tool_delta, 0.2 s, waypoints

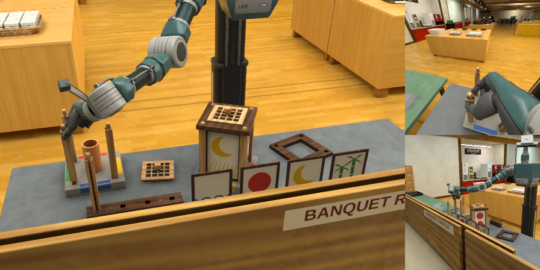R -382 591 1004, -60 80 -7, -20 -6 98, 6, tips 16 30 124, 16 58 125, 7 45 63, -11 43 56, -22 42 51. Base. Camera 800, 0 51 86, 100 0 0

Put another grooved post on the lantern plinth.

R493499510500500500494t503527489i505475488m500500500r500500500l501500500 B500500500
